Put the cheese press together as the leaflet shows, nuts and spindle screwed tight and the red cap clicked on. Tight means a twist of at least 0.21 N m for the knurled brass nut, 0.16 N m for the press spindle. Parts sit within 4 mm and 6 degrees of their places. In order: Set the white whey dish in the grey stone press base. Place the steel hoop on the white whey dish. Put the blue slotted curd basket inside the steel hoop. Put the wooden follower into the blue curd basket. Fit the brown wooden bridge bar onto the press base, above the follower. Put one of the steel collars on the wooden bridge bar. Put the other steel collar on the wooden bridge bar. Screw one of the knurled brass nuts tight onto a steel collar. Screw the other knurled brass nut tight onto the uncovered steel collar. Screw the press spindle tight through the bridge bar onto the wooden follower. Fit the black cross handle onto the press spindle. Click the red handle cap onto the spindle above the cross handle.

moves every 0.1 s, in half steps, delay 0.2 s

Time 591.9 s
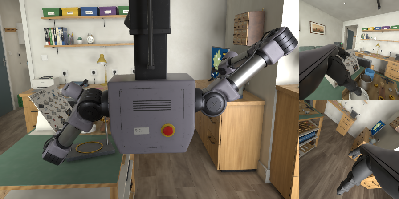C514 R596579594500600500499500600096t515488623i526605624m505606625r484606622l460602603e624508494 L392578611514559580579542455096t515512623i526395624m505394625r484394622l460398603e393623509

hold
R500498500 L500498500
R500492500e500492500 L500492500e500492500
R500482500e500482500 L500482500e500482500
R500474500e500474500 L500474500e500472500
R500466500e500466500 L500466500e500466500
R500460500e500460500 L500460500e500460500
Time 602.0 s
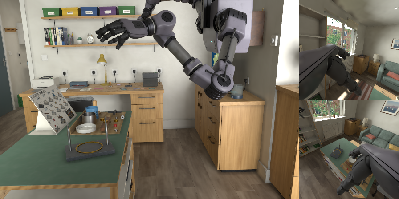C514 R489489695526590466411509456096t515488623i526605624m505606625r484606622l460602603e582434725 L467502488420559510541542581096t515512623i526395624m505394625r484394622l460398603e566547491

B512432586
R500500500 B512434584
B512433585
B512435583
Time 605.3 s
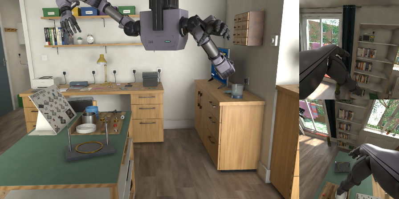C514 R392489639543590506495509400096t515488623i526605624m505606625r484606622l460602603e406435733 L562502519453559435449542575096t515512623i526395624m505394625r484394622l460398603e606548611

hold
hold
hold
hold
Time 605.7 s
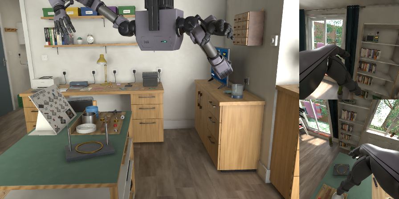C514 R388489627542590509502509400096t515488623i526605624m505606625r484606622l460602603e396434721 L565502517457559432444542571096t515512623i526395624m505394625r484394622l460398603e604548612

hold
hold
hold
Rr501490501l501498501
Rr504458494l505476507
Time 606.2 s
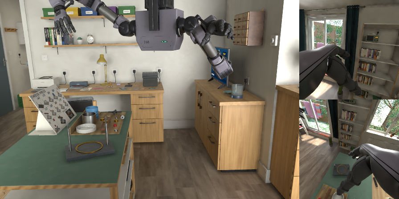C514 R388489628542590508501509400096t515488623i526605624m505606625r484606622l460602603e396434722 L566502518457559432444542572096t515512623i526395624m505394625r484394622l460398603e604548612

Rr505437467l511447495
Rr503452447l512441467
Rr501481459l507465454
Rr500498479l501492468
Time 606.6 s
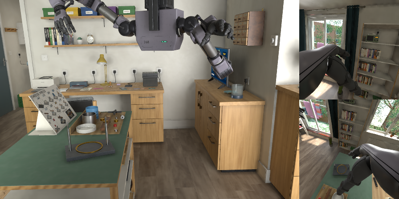C514 R388489628542590508501509400096t515488623i526605624m505606625r488559612l467572609e396435722 L565502518457559432444542572096t515512623i526395624m505394625r484394622l460398603e604548612

Rr500500492l499502486
Rr500500496l500501494
B498495505
B494484517
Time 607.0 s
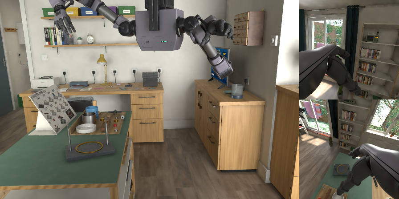C514 R388489628542590508501509400096t515488623i526605624m505606625r489540568l473538563e396435722 L565502518457559432444542572096t515512623i526395624m505394625r484394622l460398603e604548612

B488469534
B484455549
B481447558
B481445559
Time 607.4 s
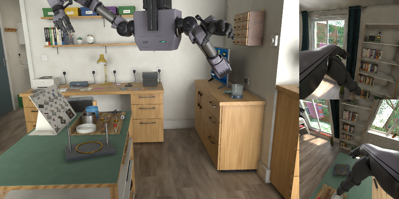C514 R386489626542590510506509401096t515488623i526605624m505606625r489540566l473538560e390434721 L569502524460559430441542569096t515512623i526395624m505394625r484394622l460398603e603547620

B482449555
B485458546
B490473530
hold
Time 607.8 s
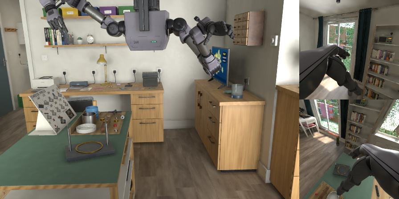C514 R380489620539590517522509403096t515488623i526605624m505606625r489540566l473538560e369434714 L577502549472559424431542559096t515512623i526395624m505394625r484394622l460398603e595547650

hold
hold
hold
hold
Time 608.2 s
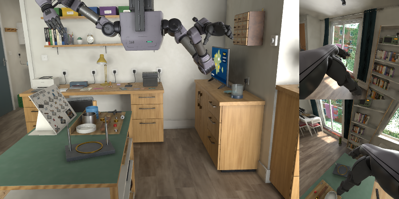C514 R379489618539590519527509404096t515488623i526605624m505606625r489540566l473538560e362434711 L579502558476559423428542555096t515512623i526395624m505394625r484394622l460398603e591548659

hold
R500502500
R496512500
R488528499503500501500
R483546497
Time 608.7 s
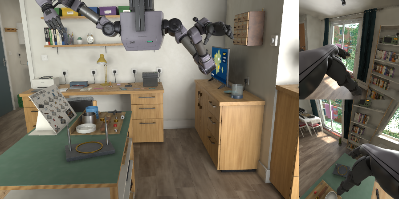C514 R379490618539590519527509404096t515488623i526605624m505606625r489540566l473538560e362435711 L579502557476559423428542555096t515512623i526395624m505394625r484394622l460398603e592548659

R478564495505500502500
R473584495505500502500
R471602496506500504500
R475618499
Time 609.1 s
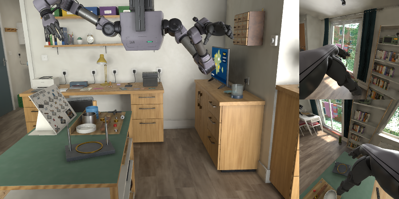C514 R376498617538590521527511404096t515488623i526605624m505606625r489540566l473538560e358441710 L579502557476559423428542555096t515512623i526395624m505394625r484394622l460398603e591548659

R478632500504500503500
R483644502504502503500
R491648504e476618501
R502652508502502504500e482636513
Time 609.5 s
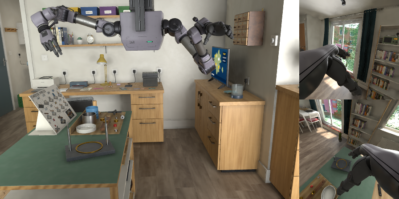C514 R371521617538590524527514405096t515488623i526605624m505606625r489540566l473538560e349461708 L579502557476559423428542555096t515512623i526395624m505394625r484394622l460398603e591548659

R511652513500504504500e493642517 Le500500500
R519644515497506504500
R528636517495508503500
R535632521495508503500
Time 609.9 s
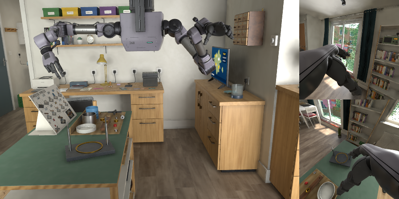C514 R371555619537590525524516404096t515488623i526605624m505606625r489540566l473538560e346493711 L579502557476559423428542555096t515512623i526395624m505394625r484394622l460398603e591547659

R539616521495510503500
R540602523495510503500
R541588524495510503500
R539572521494510501500
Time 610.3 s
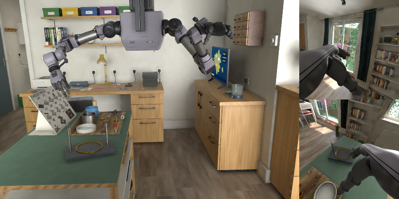C514 R377578623537591520519514403096t515488623i526605624m505606625r489540566l473538560e351513716 L579502557476559423428542555096t515512623i526395624m505394625r484394622l460398603e591548659

R537562520496510500500
R530548516496510502500
R522532514496508502500
R516524510
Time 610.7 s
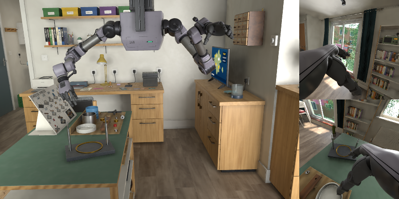C514 R385594627538591514512510401096t515488623i526605624m505606625r489540566l473538560e360531724 L579502557476559423428542555096t515512623i526395624m505394625r484394622l460398603e591548659

R507512505498502501500
R503504501
hold
hold
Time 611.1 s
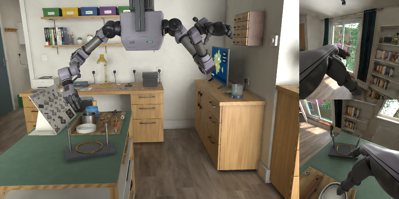C514 R388599629538592511508508401096t515488623i526605624m505606625r489540566l473538560e366536728 L579502557476559423428542555096t515512623i526395624m505394625r484394622l460398603e591548659

R500528504500502500500t500502501i500498501m500498500
R500558509t500505501i499495501m500494500
R503590514502504499500t500508501i499492501m500491500
R500602513501506502500t500510501i499491500m500490500
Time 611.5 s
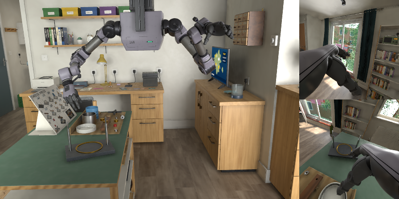C514 R388601629538592510507508401096t515488623i526605625m505606625r489540566l473538560e367538729 L579502557476559423428542555096t515512623i526395624m505394625r484394622l460398603e591548659

R500612518501506502500t500510500i499491500m500490500
R500612518499506503500t500510500i499490500m500490500
R499596516t500510500i499490500m500490500
R501576511501504502500t500511500i499490500m500489500
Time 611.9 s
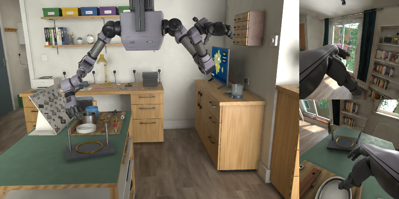C514 R388621632538592510504509400078t515500625i525593626m505594625r489540566l473538560e381552729 L579502557476559423428542555096t515512623i526395624m505394625r484394622l460398603e591548659

R498542505t500511500i499490500m500489500
R499516503t500510500i499490500m500489500
Rt500510500i499489500m500490500
Rt500510500i499489500m500490500
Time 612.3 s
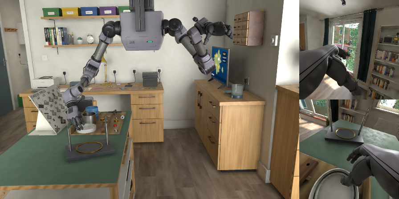C514 R388637634538592509501509400051t515513625i523580626m505580625r489540566l473538560e390559726 L579502557476559423428542555096t515512623i526395624m505394625r484394622l460398603e591548659

Rt500509500i499494500m500495500
Rt500503500i500496500m500496500
Rm500499500
Rt500507498i500495499m500495499r500500499l500500499
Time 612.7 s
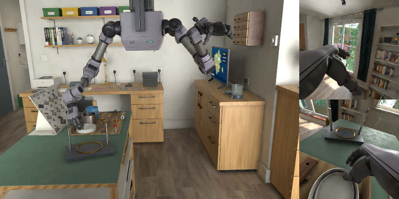C514 R388637635538592509501509400026t515526625i522567626m505568625r489540566l473538560e390559726 L579502557476559423428542555096t515512623i526395624m505394625r484394622l460398603e591548659

Rt500503499i500498499m500498499r500500499l500500499
R504508498t500501500i500501500m500500501r500500501l500500501
R508522498t500497501i500501501m500501501r500500501l500500501
R511532499t500501500i500497500m500497500
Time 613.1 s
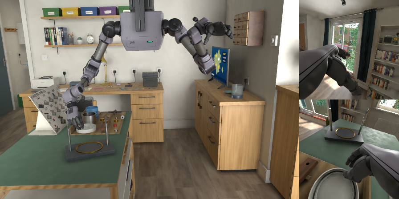C514 R388637635538592509501509400018t515530623i522563625m505564625r489540565l473538559e390559726 L579502557476559423428542555096t515512623i526395624m505394625r484394622l460398603e591548659

R509534500498500501500t500504501i499494500m500494500
R506524499t500505500i499494500m500494500
Rt500504500i499495500m500495500
R500502500t500505500i499494500m500494500
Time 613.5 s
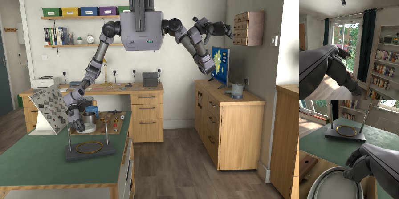C514 R390643634538592508501509400014t515531625i522560626m505561626r489540566l473538560e394562723 L579502557476559423428542555096t515512623i526395624m505394625r484394622l460398603e591548659

Rt500504500i499494500m500494500
Rt500505500i499494500m500494500
Rt500505500
Rt500502500m500499499
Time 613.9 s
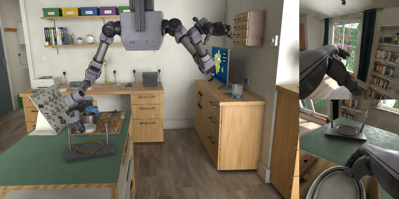C514 R390644634537592508501508400003t515536625i521554626m505554626r489540566l473538560e394562723 L579502557476559423428542555096t515512623i526395624m505394625r484394622l460398603e591548659

Rt501514495i499491497m500493496r500500498l500500498
Rt503526487i499485493m500487492r500500497
R500488500500504500500t505533482i498481491m500483490r500500497l500500497
R500466500500512500500r500500497
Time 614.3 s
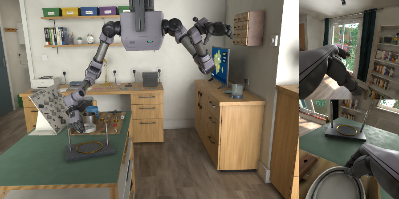C514 R390644634537592508501508400000t515538625i521551626m505552625r489540566l473538559e394562723 L579502557476559423428542555096t515512623i526395624m505394625r484394622l460398603e591548659

R500448496500522500500t505533483i498481491r500500497l500500498
R501444488500530500500r500500497l500500498
R504452471500536500500r500500497l500500498
R507466454500538500500
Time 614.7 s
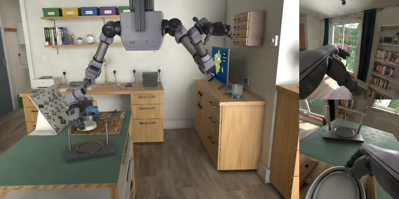C514 R390636634538592504490509401000t515540624i521550626m505550625r489540561l473538556e394560729 L579502557476559423428542555096t515512623i526395624m505394625r484394622l460398603e592548659

R508478443500540500500r500501497l500501498
R509486437500540500500
R509490437500540500500
R509492436500538500500t506533483m500485491r500501499l500501498
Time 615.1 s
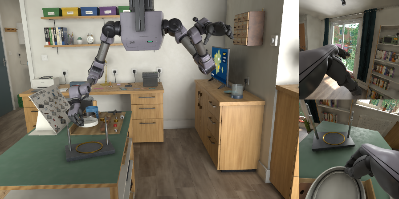C514 R391630626538592495467509406000t514539624i521550625m505550625r488541558l473538554e399563728 L579502557476559423428542555096t515512623i526395624m505394625r484394622l460398603e591548659

R509494437500538500500
R509496437501540502500
R511498437501540502500
R511500437501538502500
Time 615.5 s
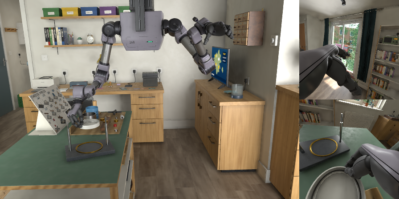C514 R393628611535592484440509420000t515539624i521550626m505550625r488542556l472539551e415570715 L579502557476559423428542555096t515512623i526395624m505394625r484394622l460398603e591548659

R510500435500538500500
R509500436500538500500
R509500436500538500500
R511500437501538502500
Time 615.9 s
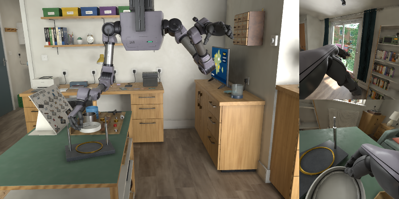C514 R394628600530592476423509437000t515539624i521550626m505550625r488542556l472539551e423571705 L579502557476559423428542555096t515512623i526395624m505394625r484394622l460398603e591548659

R511500437501540502500
R509502437500540500500
R509504437500538500500
R509506437500538500500
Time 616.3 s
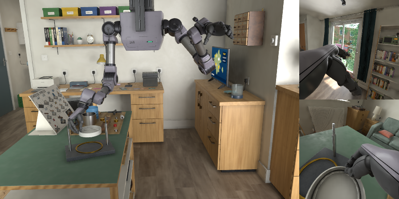C514 R396628586522592469409509460000t515539624i521550626m505550625r488542556l472539551e430570689 L579502557476559423428542555096t515512623i526395624m505394625r484394622l460398603e591548659

R509516446500538500500
R506530462500536500500
R503530483500524500500
R501516493500512500500
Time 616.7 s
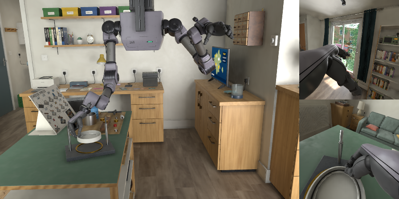C514 R398630574513592464401509486000t515539624i521550626m505550625r488542556l472539551e434564672 L579502557476559423428542555096t515512623i526395624m505394625r484394622l460398603e591548659

hold
hold
R501502502
R499514503
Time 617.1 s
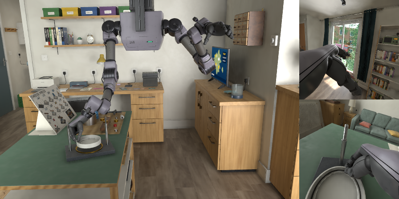C514 R398634571509592463400509498000t515539624i521550626m505550625r488542556l472539551e434561665 L579502557476559423428542555096t515512623i526395624m505394625r484394622l460398603e591548659

R498528501498500501500
R498532501
R500526500
R500514500500500500500t506533482m500486492r500501499l500501499
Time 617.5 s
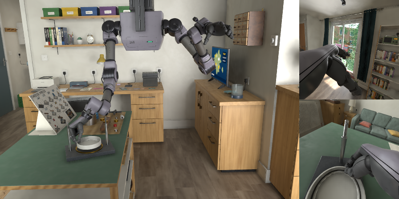C514 R398637571509592463400509498000t515539624i521550626m505550625r488542556l472539551e434561664 L579502557476559423428542555096t515512623i526395624m505394625r484394622l460398603e591548659

R500506500
hold
hold
R500502500t505526488i499485493m500489494
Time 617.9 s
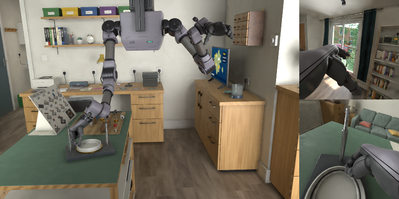C514 R398640571508592462400508498000t515540624i521550626m505550625r488543555l472540550e433559662 L579502557476559423428542555096t515512623i526395624m505394625r484394622l460398603e591548659

Rt502509497i500495498m500496498
Rt500499500i500501500m500501500
hold
Ri500501500m500501500
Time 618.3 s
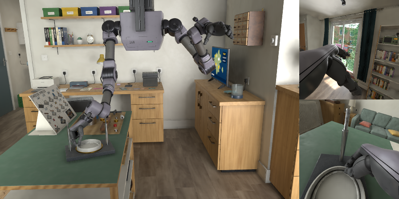C514 R398640571508592462400508498000t515538624i521551626m505551625r488543555l472540550e433559662 L579502557476559423428542555096t515512623i526395624m505394625r484394622l460398603e591548659

Rt500500499i500501500m500501500
Rt500497500i500503500m500503500
Rt500493500i501508499m500509500r500499503l500499503
Rt500490501i501511500m500515501r500497506l501498505
Rt500494500m500516501r500498507l501498506
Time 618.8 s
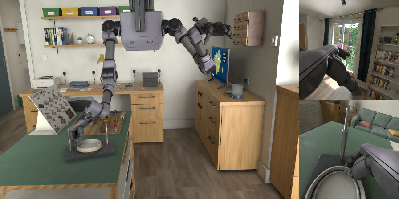C514 R398640571509592462400508498002t515536624i521554626m505553624r488543555l472540550e433559662 L579502557476559423428542555096t515512623i526395624m505394625r484394622l460398603e591548659

Rt500498500m500512502r500499506l500499505
Rt500501500i500501500m500500501r500500504l500499504
Rm500496500r500500503
hold
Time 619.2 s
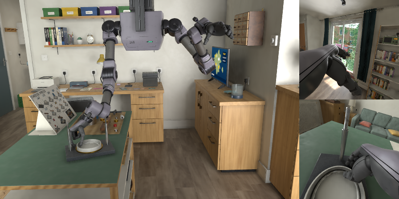C514 R398640571509592463400508498022t515529624i522564626m505569625r489540563l473538557e433559662 L579502557476559423428542555096t515512623i526395624m505394625r484394622l460398603e591548659

Rm500498500
hold
hold
R500478509499502503500
R496460524500504504500i500501500
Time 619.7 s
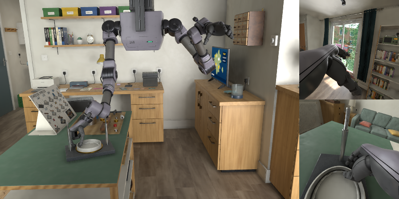C514 R398640571509592462400508498020t515529624i522564626m505564625r489540566l473537559e433559662 L579502557476559423428542555096t515512623i526395624m505394625r484394622l460398603e591548659

R493460559501506506500
R487472591500508509500
R484482613499510507500
R485484614500510504500
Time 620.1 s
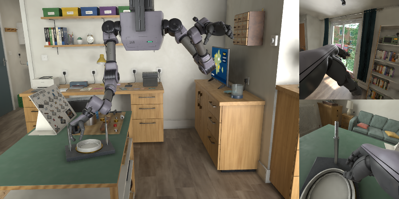C514 R397633579504592462400505501020t515529624i522565626m505564625r489540566l473537559e435564671 L579502557476559423428542555096t515512623i526395624m505394625r484394622l460398603e592548659

R483484611502508504500
R483486611501508502500
R480486614502508499500
R480486614501508497500
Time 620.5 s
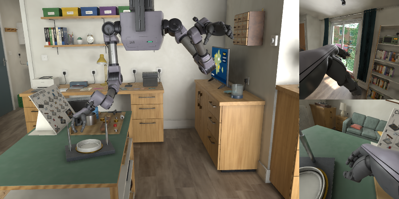C514 R393630601499593462400502507020t515529624i522565626m505564625r489540566l473537559e438571693 L579502557476559423428542555096t515512623i526395624m505394625r484394622l460398603e592547659

R481488612502508495500
R481488612504506494500
R479486613503506492500
R480488610503506492500
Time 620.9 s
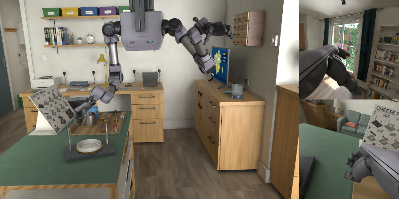C514 R389627624500593463401504512020t515529624i522565626m505564625r489540566l473537559e437572715 L579502557476559423428542555096t515512623i526395624m505394625r484394622l460398603e592547659

R481488612502508490500
R480488610502506490500
R479488613503506487500
R479490613502506486500
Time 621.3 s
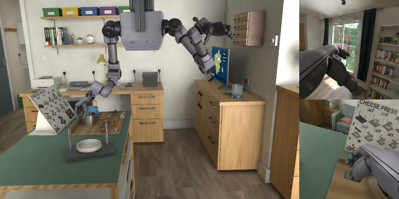C514 R385624647504593464402510517020t515529624i522565626m505564625r489540566l473537559e431567736 L579502557476559423428542555096t515512623i526395624m505394625r484394622l460398603e592547659

R480490610501506484500
R478490609502504481500
R475492613501504479500
R476498605500502478500
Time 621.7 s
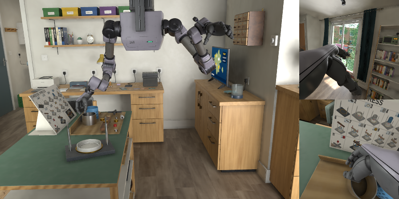C514 R381622673513593465405522521020t515529624i522565626m505564625r489540566l473537559e413549762 L579502557476559423428542555096t515512623i526395624m505394625r484394622l460398603e592547659

R481512580500502478500
R484524550501502479500
R493522521
R497510508500500496500
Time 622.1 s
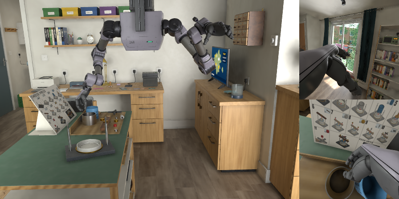C514 R377623689525590464409534523020t515529624i522565626m505564625r489540566l473537559e395531771 L579502558476559423428542555096t515512623i526395624m505394625r484394622l460398603e592547659

hold
hold
R499516494
R498532487t500502500i500497500m500498500
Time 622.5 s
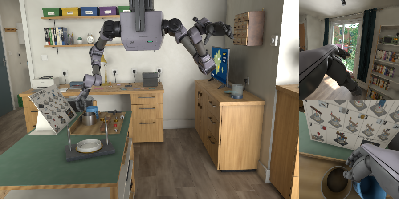C514 R376625691528589464410538523020t515529624i522565626m505564625r489540566l473537559e391528770 L579502557476559423428542555096t515512623i526395624m505394625r484394622l460398603e592548659

R500538487t500505500i499494500m500495500
R497534490i499494500m500495500
R497522495t500504500i499493500m500495500
Rt500504500i499493500m500495500
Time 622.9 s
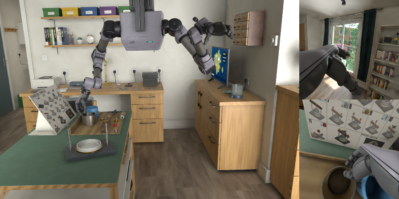C514 R376631688528589464410538523013t515532624i522561626m505561625r489540566l473537559e396534769 L579502557476559423428542555096t515512623i526395624m505394625r484394622l460398603e591548659

Rt500504500i499493499m500495500
Rt500504500m500494500
Rt500505500i500498499m500499499
Rt501505498i500496498m500496498
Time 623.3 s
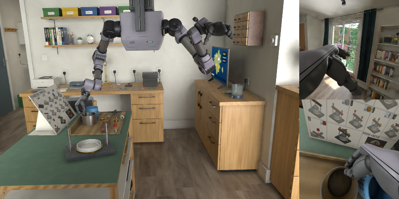C514 R376633688528589464410538523002t515537624i521554626m505555626r489540566l473537559e398537768 L579502557476559423428542555096t515512623i526395624m505394625r484394622l460398603e591548659

Rt502518493i499489496m500490495r500500498l500501498
R500502500t504529486i499483493m500485492r500500497l500500497
Rt505532483i498482491m500483490r500500497
Rt505533483i499482492r500500497l500500498
R500496500i499483492m500484491r500500497l500500498
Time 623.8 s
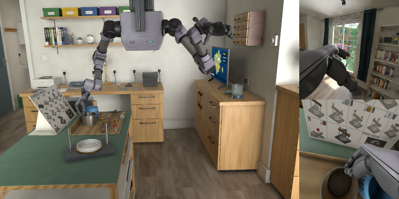C514 R376633688528589464410537523000t515539624i521551625m505553625r489540563l473538557e398537768 L579502557476559423428542555096t515512623i526395624m505394625r484394622l460398603e591548659

R499476498500502500500r500500497l500500498
R500454491499506498500r500501497l500500498
R501442462499514498500
R500440431499522498500r500501497l500501498
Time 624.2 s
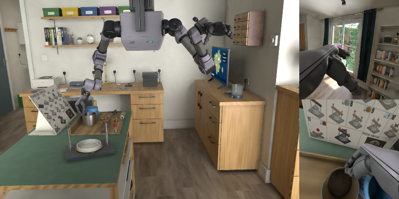C514 R376632688527589465410537523000t514539624i521550625m505553625r489540560l473537555e398536768 L579502557476559423428542555096t515512623i526395624m505394625r484394622l460398603e591548659

R502446408499524498500
R498452401499526498500
R500460400499526498500m500483490r500501499l500501499
R500468404499526498500
